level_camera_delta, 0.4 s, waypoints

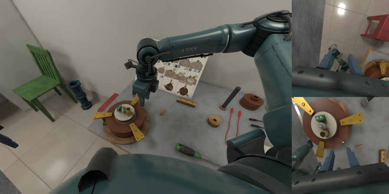R -6 343 317, -5 100 3, 45 0 89, 35. L -408 330 101, 0 100 0, 44 0 90, 46. Base. Head -18 46. Camera 513, 0 72 70, 100 0 0

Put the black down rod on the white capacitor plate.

R643487529499500497500 L500500500 B500500500
